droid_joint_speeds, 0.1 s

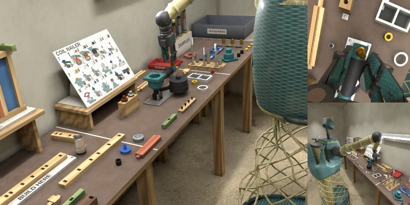R joints 144 57 15 113 101 65 145, 623 -492 181, -5 -16 -99, -95 32 0, 34. Torso joints 654. Base. Camera 275 1486 845, 21 -88 -42, -98 -19 -9

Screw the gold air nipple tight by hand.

[0.10, 0.15, -0.02, 0.10, -0.19, -0.03, -0.84, 0.70, -0.001, 0.000, 0.000, 0.00]
